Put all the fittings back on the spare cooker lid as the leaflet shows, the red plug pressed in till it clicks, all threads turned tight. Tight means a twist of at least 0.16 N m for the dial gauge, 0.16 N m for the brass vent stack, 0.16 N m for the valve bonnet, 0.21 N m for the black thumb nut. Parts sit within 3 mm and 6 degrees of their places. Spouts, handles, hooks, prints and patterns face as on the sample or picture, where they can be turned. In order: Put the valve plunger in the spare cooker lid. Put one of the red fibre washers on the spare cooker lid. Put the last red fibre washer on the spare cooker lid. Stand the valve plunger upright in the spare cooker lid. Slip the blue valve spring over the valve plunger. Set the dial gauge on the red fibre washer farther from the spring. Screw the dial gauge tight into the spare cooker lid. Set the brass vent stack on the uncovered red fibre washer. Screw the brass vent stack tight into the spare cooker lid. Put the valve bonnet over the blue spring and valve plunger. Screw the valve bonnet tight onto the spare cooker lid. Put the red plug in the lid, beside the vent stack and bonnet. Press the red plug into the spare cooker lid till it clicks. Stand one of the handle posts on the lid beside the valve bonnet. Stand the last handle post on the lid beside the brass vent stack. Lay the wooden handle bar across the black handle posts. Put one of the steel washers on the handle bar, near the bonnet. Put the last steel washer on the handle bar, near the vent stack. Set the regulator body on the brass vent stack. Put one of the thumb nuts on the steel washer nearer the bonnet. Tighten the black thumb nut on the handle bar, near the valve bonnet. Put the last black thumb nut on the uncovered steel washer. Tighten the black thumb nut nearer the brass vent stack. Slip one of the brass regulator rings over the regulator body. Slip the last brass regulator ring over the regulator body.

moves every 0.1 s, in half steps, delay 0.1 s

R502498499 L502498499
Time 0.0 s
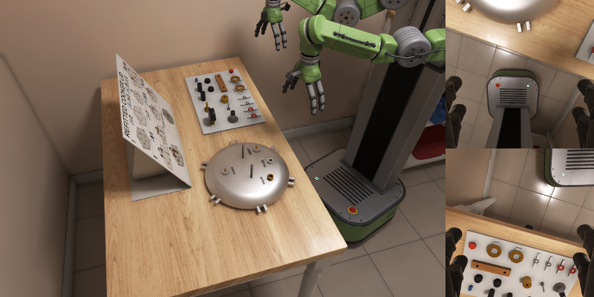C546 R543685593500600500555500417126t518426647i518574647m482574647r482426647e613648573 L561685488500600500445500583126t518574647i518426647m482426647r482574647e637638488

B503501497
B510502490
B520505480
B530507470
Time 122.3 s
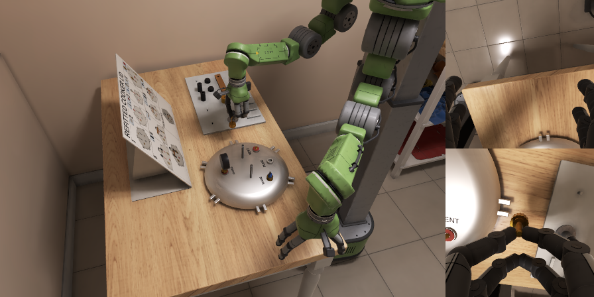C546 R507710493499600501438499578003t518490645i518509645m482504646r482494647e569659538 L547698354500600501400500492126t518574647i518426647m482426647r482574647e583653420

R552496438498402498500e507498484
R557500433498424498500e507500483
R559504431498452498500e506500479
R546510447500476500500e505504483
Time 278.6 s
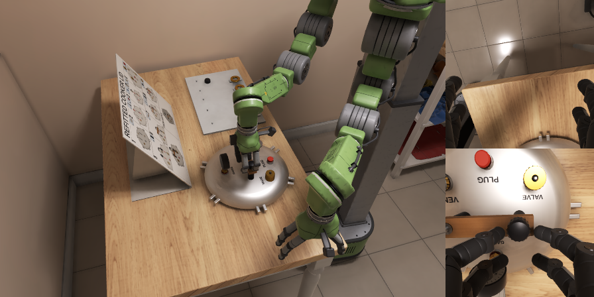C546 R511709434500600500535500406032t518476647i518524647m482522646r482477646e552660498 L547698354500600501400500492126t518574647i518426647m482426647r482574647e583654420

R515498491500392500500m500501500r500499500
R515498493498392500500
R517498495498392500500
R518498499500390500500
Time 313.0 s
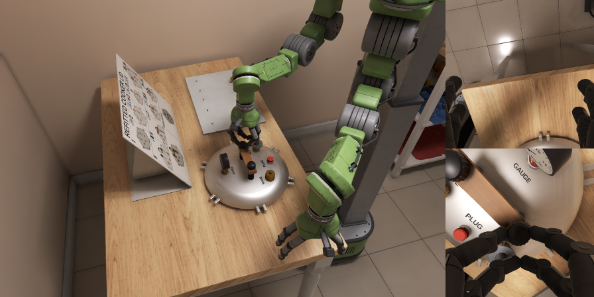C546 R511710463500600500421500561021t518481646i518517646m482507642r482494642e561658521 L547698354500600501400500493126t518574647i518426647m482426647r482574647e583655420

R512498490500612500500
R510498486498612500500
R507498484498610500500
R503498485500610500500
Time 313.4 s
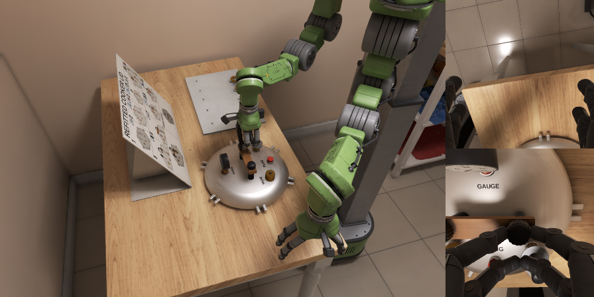C546 R513710460500600500493500600021t518481646i518518646m482507642r482494642e561662519 L547698354500600501400500493126t518574647i518426647m482426647r482574647e583655420

R500498486500612500500
R495498485500612500500
R494498487500610500500
R490498490498610500500
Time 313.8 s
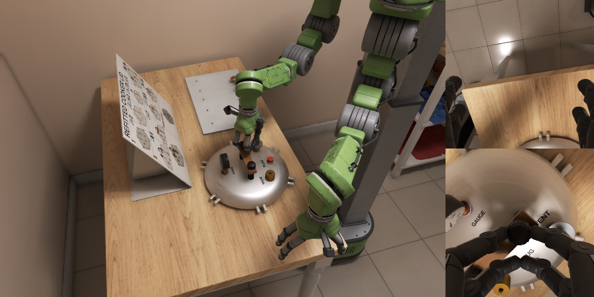C546 R512710456500600500570499572021t519481646i518518646m482507642r482494642e558664515 L547698354500600501400500492126t518574647i518426647m482426647r482574647e583655420

R488498492498610502500
R487498496500612502500
R486498498500612500500
R484498501500610500500
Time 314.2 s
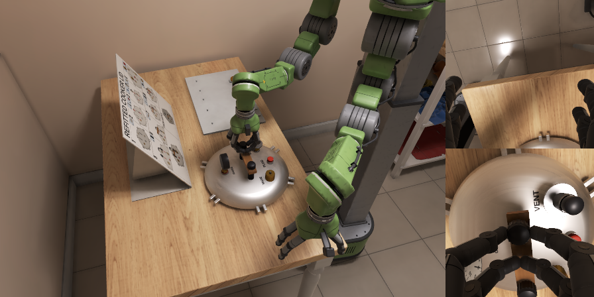C546 R509710455500600500600500496021t519481646i518518646m482507642r482494642e556666513 L547698354500600501400500493126t518574647i518426647m482426647r482574647e583655420

R485498505500610500500
R487498508498612500500
R488498512498612500500
R490498514500612500500
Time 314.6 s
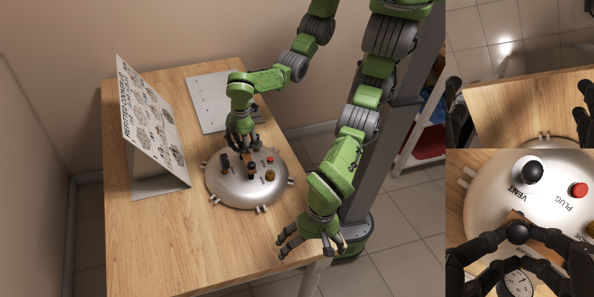C546 R505710456500600500564500423021t519481646i518517646m482507642r482494642e554669513 L547698354500600501400500492126t518574647i518426647m482426647r482574647e583655420

R493498516500612500500
R497498517500612500500
R499498518500610500500
R503498520500610500500
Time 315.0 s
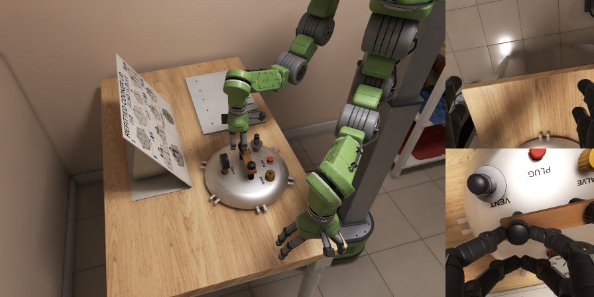C546 R504710459500600500485500401021t519480646i518517646m482507642r482494642e553672514 L547698354500600501400500492126t518574647i518426647m482426647r482574647e583655420

R507498517500612500500
R511498516500612500500
R513498514500612500500t500513495i500485494
R516498511500612500500
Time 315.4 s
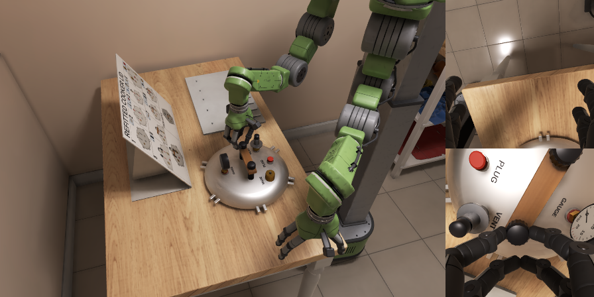C546 R506710462500600500416500445021t518480646i518517646m482507642r482494642e555675516 L547698354500600501400500492126t518574647i518426647m482426647r482574647e583655420

R518498509500604500500
R511498504500564500500
R505498503500522500500
R502498502500504500500
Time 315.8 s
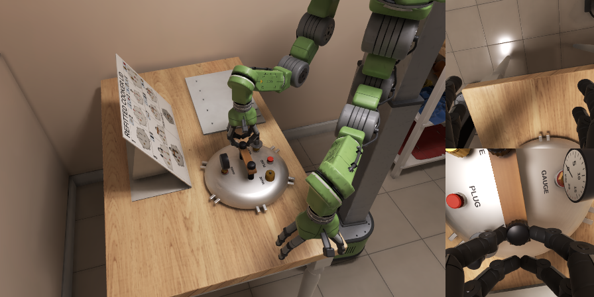C546 R508711463500600500400500492021t518480646i518517646m482507642r482494642e556676517 L547698354500600501400500492126t518574647i518426647m482426647r482574647e583655420

hold
hold
R500496502500496500500t500510497i500488496m500497499r500503499
R500496502500490500500t500503499i500496499m500499500r500501500
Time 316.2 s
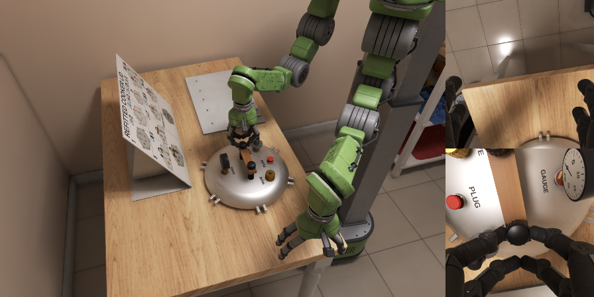C546 R508710463500600500400500491021t518480646i518517646m482507642r482494642e556676517 L547698354500600501400500493126t518574647i518426647m482426647r482574647e583655420

R498496502500482500500t500499500i500501500m500501500r500499500
R498494500500470500500t500499500i500501500m500501500r500499500
R493492497500438500500t500499500i500502500m500502500r500498500
R489492496500406500500t500498500i500502500m500503500r500497500
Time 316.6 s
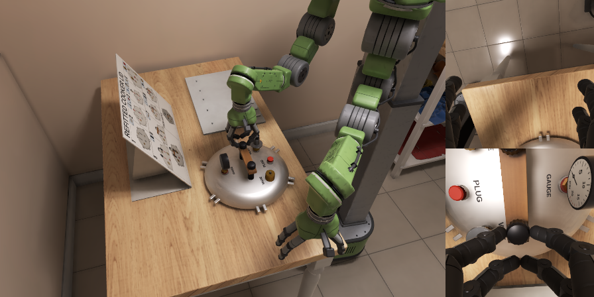C546 R507710463500600501407500464026t518478647i518520647m482508643r482492643e555674516 L547698354500600501400500492126t518574647i518426647m482426647r482574647e583655420

R488494492500390498500t500496499i500503499m500504500r500496500
R490494490500388498500
R494496487498388500500t500499500i500503500m500509502r500491502
R498498486498386500500t500502500m500510503r500490503
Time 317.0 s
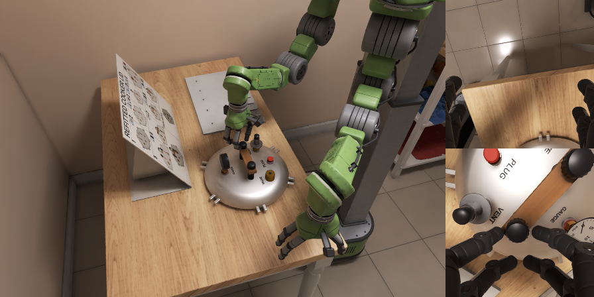C546 R504709460500600500464500407032t518474646i518522646m482513643r482488643e553670515 L547698354500600501400500492126t518574647i518426647m482426647r482574647e583655420

R502498487500386500500m500510503r500490503
R506498487500388500500t500501500r500493502
R508498486500388500500m500504501
R510498488498388500500
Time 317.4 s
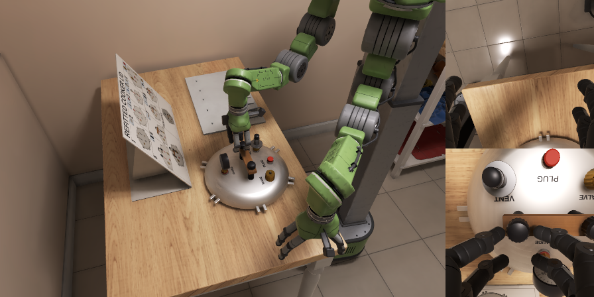C546 R505709457500600501547500412031t518476646i518523647m482522646r482478646e553667513 L547698354500600501400500492126t518574647i518426647m482426647r482574647e583655420

R515498491498388500500
R515498493500388500500
R518498497500386502500r500499500
R518498499500386500500
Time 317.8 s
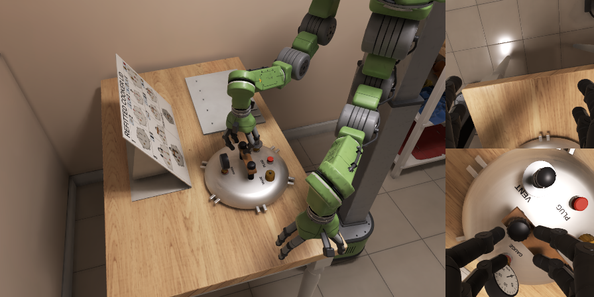C546 R508709455500600500597500478031t518476646i518523647m482523646r482477646e555665513 L547698354500600501400500492126t518574647i518426647m482426647r482574647e583655420

R519500503500388500500
R517498507500388500500
R516498511500388500500
R515498514500388500500
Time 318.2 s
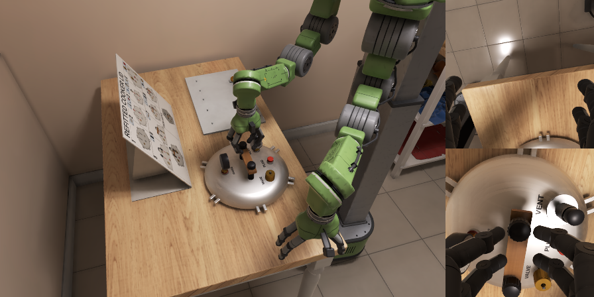C546 R511709455500600500581500558031t518476646i518523647m482523646r482476646e558662515 L547698354500600501400500492126t518574647i518426647m482426647r482574647e583655420

R513500514500386500500
R509498517500386500500
R505498519500388500500
R503500520500388500500
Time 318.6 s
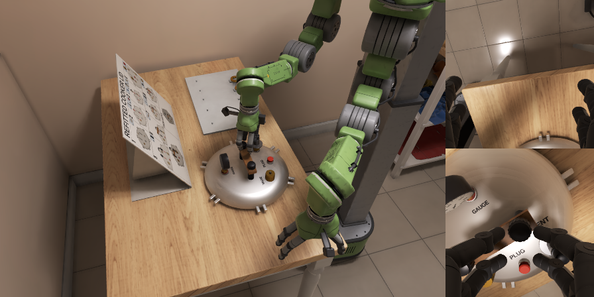C546 R513709459500600500509500600031t518476646i518523647m482523646r482476646e560660518 L547698354500600501400500492126t518574647i518426647m482426647r482574647e583655420

R499500518500386500500
R495502517500388500500
R491506516500388500500
R490506514500394500500
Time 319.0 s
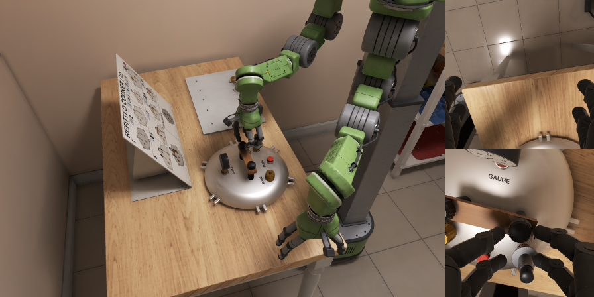C546 R512709462500600500431500572031t518476646i518523647m482523646r482476646e561657521 L547698354500600501400500492126t518574647i518426647m482426647r482574647e583655420

R495504509500434500500
Re498452500
hold
R500498502500500500500
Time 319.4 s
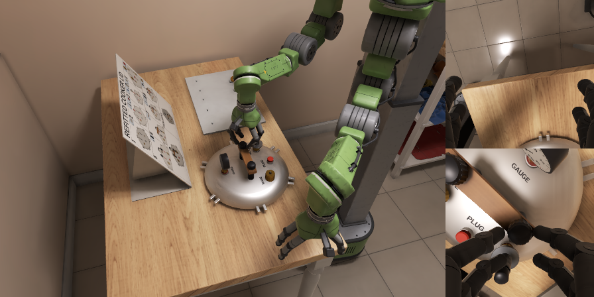C546 R511710463500600500413500549031t518476646i518523647m482523646r482476646e561656522 L547698354500600501400500492126t518574647i518426647m482426647r482574647e583655420

hold
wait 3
R503498504
hold
hold
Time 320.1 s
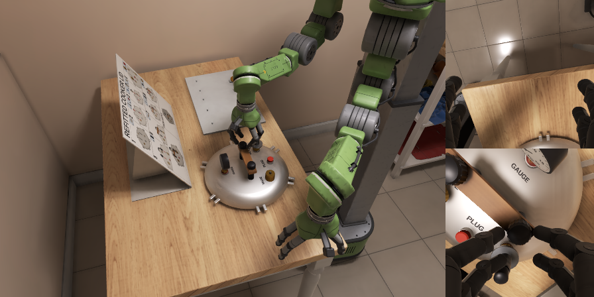C546 R511710463500600500413500549031t518476646i518523647m482523646r482476646e561656522 L547698354500600501400500492126t518574647i518426647m482426647r482574647e583655420

hold
Rt500504500i500495500m500496500r500504500
hold
Rt500504501i500495500
Rt500504501i500499500m500496501r500504501
Rt500501500i500497499m500499500r500501500
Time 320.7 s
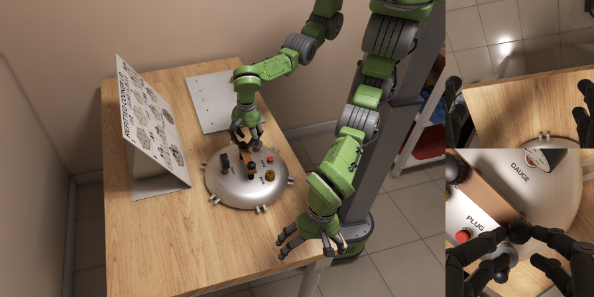C546 R511710463500600500413500549025t518480647i518521647m482519647r482481647e561656522 L547698354500600501400500492126t518574647i518426647m482426647r482574647e583655420

Rt500504498i500491497m500494498r500506498
Rt500508496i500484494m500488495r500512495
Rt500511495i500482493m500486494r500514494
R506498499500526500500m500490496r500510496
R511498494500572500500t500512496i500482494m500494498r500506498
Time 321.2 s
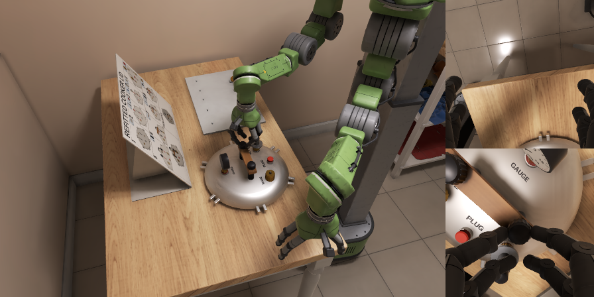C546 R511710463500600500414500551022t518481646i518519646m482507642r482492642e561656521 L547698354500600501400500492126t518574647i518426647m482426647r482574647e583655420

R512498490500604500500
R512498488500614500500
R508500486498616500500
R503500485498616502500
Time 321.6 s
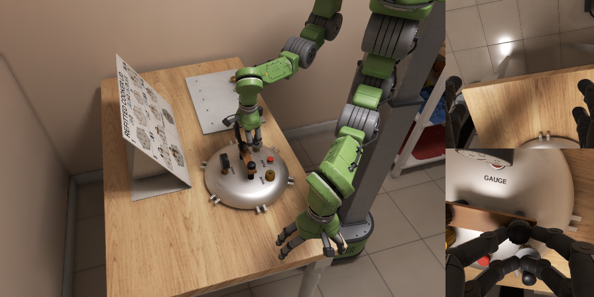C546 R513710460500600500474500596021t518481646i518519647m482506642r482493642e561660520 L547698354500600501400500492126t518574647i518426647m482426647r482574647e583655420

R501498484500616500500
R497500484500616500500
R494500487500616500500
R490498490500616500500
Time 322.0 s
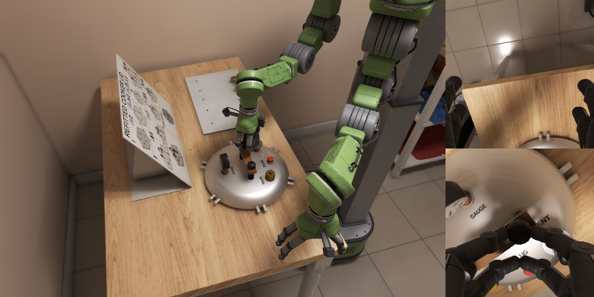C546 R512710457500600500557500582021t518481646i518519647m482506642r482493642e559663516 L547698354500600501400500493126t518574647i518426647m482426647r482574647e583655420

R486498492500616500500
R485498497498616500500
R484500501498616502500
R485500505500614500500
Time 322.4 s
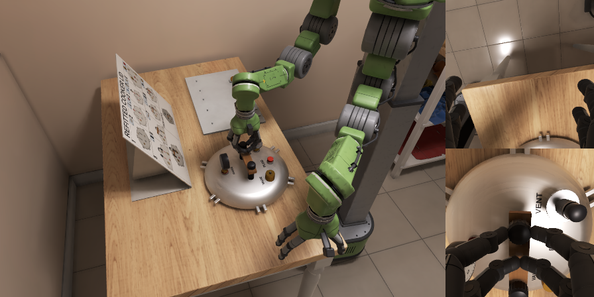C546 R509710455500600500600500508021t518481646i518518647m482506642r482493642e556666514 L547698354500600501400500492126t518574647i518426647m482426647r482574647e583655420

R485498507500614500500
R486498511500616500500
R488500514500616500500
R493500517500616500500
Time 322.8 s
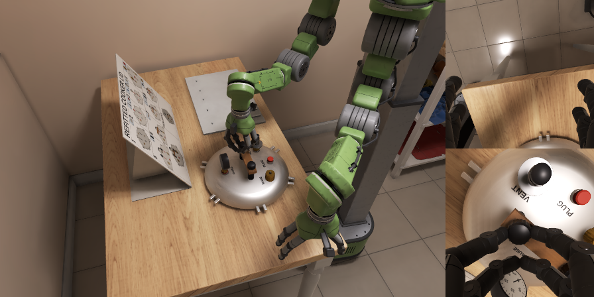C546 R506710456500600500571500429021t518481646i518518647m482506642r482493642e554668513 L547698354500600501400500492126t518574647i518426647m482426647r482574647e583655420

R495498519500616500500
R498498521500616500500
R503500520500616502500
R507500519500614502500
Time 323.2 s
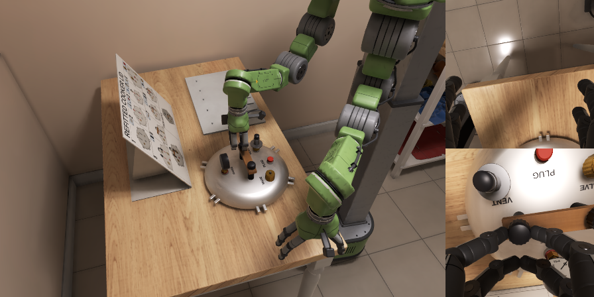C546 R504710459500600500502500400021t518481646i518519647m482506642r482493642e553670514 L547698354500600501400500492126t518574647i518426647m482426647r482574647e583655420

R511498518500614500500
R513500516500616498500
R517500513500616500500
R518498509500614500500
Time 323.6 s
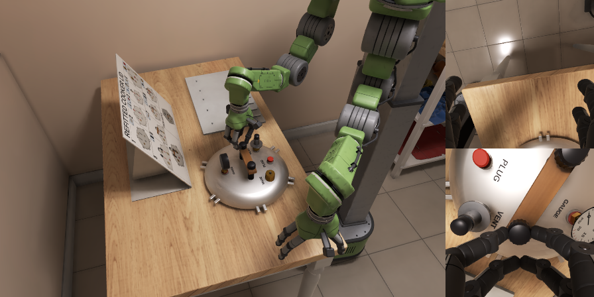C546 R506711463500600500418500443021t518482646i518519647m482506642r482493642e555675517 L547698354500600501400500493126t518574647i518426647m482426647r482574647e583655420

R515500505500588500500
R509498505500544500500
hold
hold
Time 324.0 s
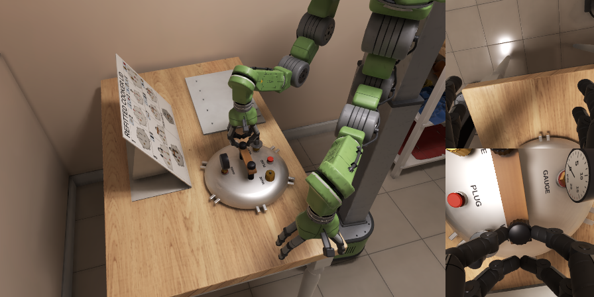C546 R508711464500600500400500492021t518482646i518519647m482506642r482493642e556676517 L547698354500600501400500492126t518574647i518426647m482426647r482574647e583655420

R500498502500494500500t500508497i500486495m500498499r500502499
R500498502500490500500t500503499i500495499m500499500r500501500
R500496502500482500500t500499500i500501500m500501500r500499500
R498494502500470500500t500499500i500501500m500501500r500499500
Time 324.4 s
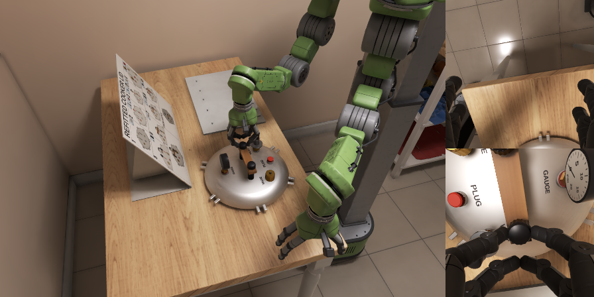C546 R508710464500600500401500487023t518481646i518520647m482507642r482493642e556676517 L547698354500600501400500492126t518574647i518426647m482426647r482574647e583655420

R492494499500436500500t500498500i500501500m500502500r500498500
R487492494500404500500t500498500i500501500m500503500r500497500
R488492492500390500500t500496500i500503499m500508501r500492501
R490494490500388500500t500497500m500511503r500489503
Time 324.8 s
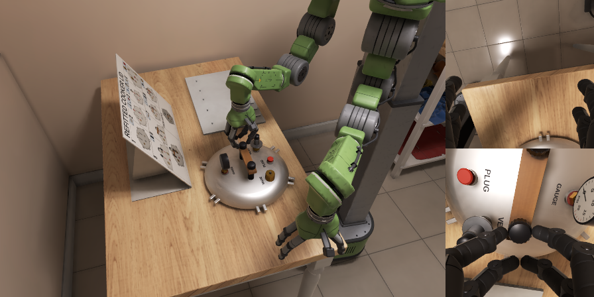C546 R506709462500600500423500437028t518478646i518522647m482509642r482490642e554672516 L547698354500600501400500492126t518574647i518426647m482426647r482574647e583655420

R494496487500388500500i500502499m500511503r500489503
R498496486498388500500m500509503r500492503
R500498486498388500500r500495502
R503498485500388500500m500504501r500497501
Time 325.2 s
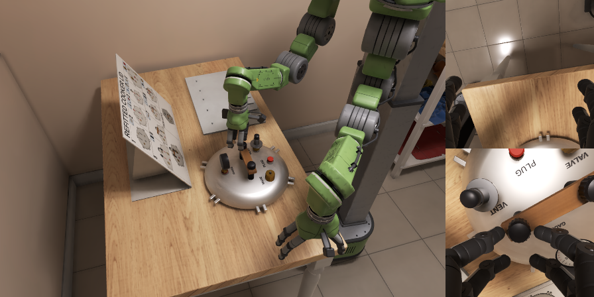C546 R504709459500600500497500400032t518476647i518524646m482521646r482479646e553669514 L547698354500600501400500492126t518574647i518426647m482426647r482574647e583655420

R508498486500388500500
R510498488500388500500
R513498492500386500500r500499500
R517498493500386500500
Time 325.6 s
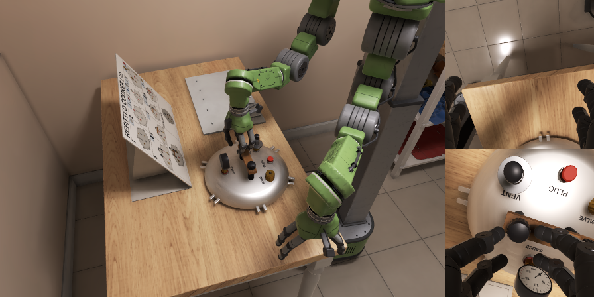C546 R506709456500600500573500432032t518476647i518524646m482524646r482477646e554666513 L547698354500600501400500492126t518574647i518426647m482426647r482574647e583655420

R518500497500388500500
R518500499500388500500
R519498503498388500500
R517498507498388500500
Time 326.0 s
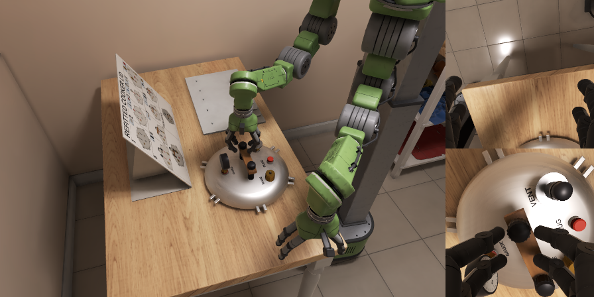C546 R509709455500600500599500510032t518476647i518524646m482524646r482476646e557664514 L547698354500600501400500492126t518574647i518426647m482426647r482574647e583655420

R516498511500386500500
R515498514500386500500
R513498514500388500500
R509500517500388500500
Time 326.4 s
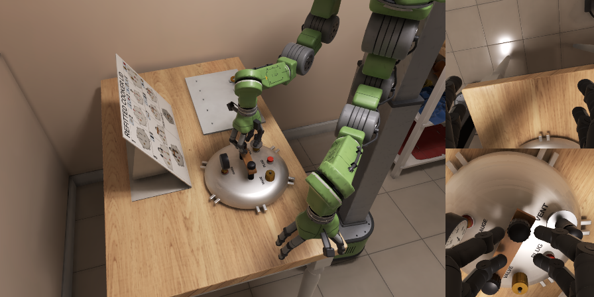C546 R512709457500600500558500582032t518476647i518524646m482524646r482476646e559661517 L547698354500600501400500492126t518574647i518426647m482426647r482574647e583655420

R505500519500386500500
R503498520500388500500
R499500518500388500500
R495502517500388500500
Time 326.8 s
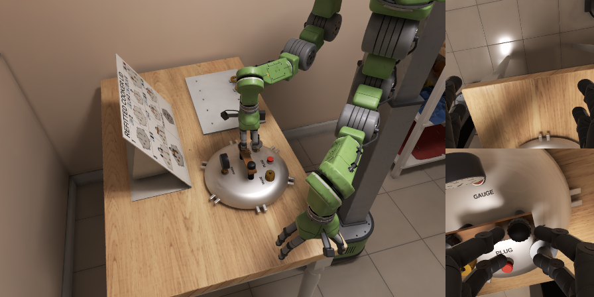C546 R513709460500600500477500597032t518476647i518524646m482524646r482476646e561658520 L547698354500600501400500492126t518574647i518426647m482426647r482574647e583655420

R491506516500386500500
R490506514500394500500
R495504509500434500500
hold
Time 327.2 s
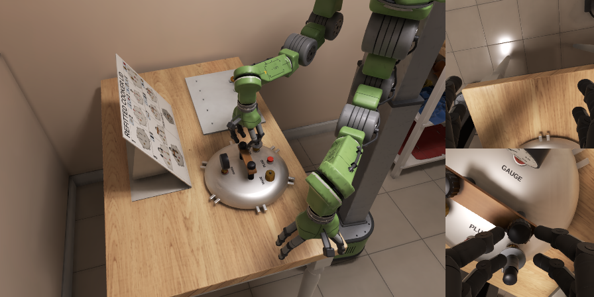C546 R511710463500600500415500552032t518476647i518524646m482524646r482476646e561656522 L547698354500600501400500492126t518574647i518426647m482426647r482574647e583655420

hold
hold
Rt500505500i500496500m500496500r500504500
hold
Rt500505500i500496500m500496500r500504500
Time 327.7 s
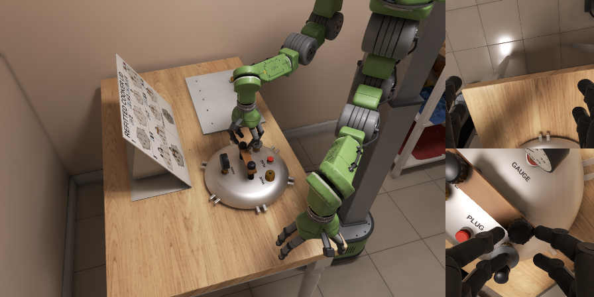C546 R511710463500600500413500549029t518478647i518523646m482522646r482478646e561656522 L547698354500600501400500492126t518574647i518426647m482426647r482574647e583655420

Rt500504500i500499500m500496500r500504500
Rt500502500i500498500m500499500r500502500
Rt500506498i500491498m500493498r500507498
Rt500510496i500484495m500488495r500513495
Rt500511495i500483493m500486494r500514494
